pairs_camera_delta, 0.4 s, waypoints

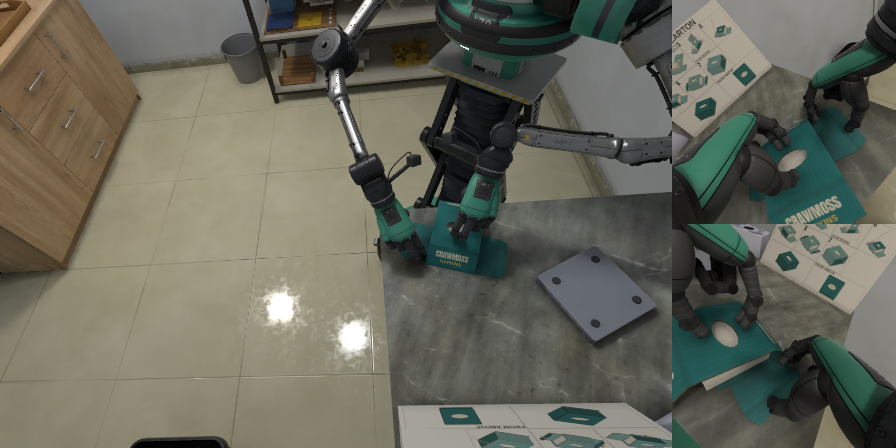R 191 40 927, 43 45 79, 25 78 -58, 50, tips 16 17 124, 24 81 125, 7 83 124, -10 41 64, -21 39 58. L 290 -1 881, -1 52 85, 32 -80 50, 36, tips 15 -21 124, 24 -73 125, 6 -72 125, -10 -40 66, -21 -39 60. Base. Camera 834, -12 -54 -83

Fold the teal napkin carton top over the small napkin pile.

R: position x=+1 y=+3 z=+11 rotation rx=+0.8 ry=-0.1 rz=+0.0 grip=+5 thumb thumb_x=-1 thumb_y=-5 thumb_z=+1 index index_x=+0 index_y=+0 index_z=+0 middle middle_x=-1 middle_y=-2 middle_z=+1 ring ring_x=+0 ring_y=+0 ring_z=+0 little little_x=+0 little_y=+0 little_z=+0 | L: position x=+1 y=-3 z=+2 grip=-25 thumb thumb_x=+0 thumb_y=-13 thumb_z=+0 index index_x=+0 index_y=+11 index_z=+0 middle middle_x=+0 middle_y=+14 middle_z=+0 ring ring_x=+0 ring_y=-1 ring_z=+0 little little_x=+0 little_y=+0 little_z=-1 | base forward=+0 left=+0 turn_left=+0.0
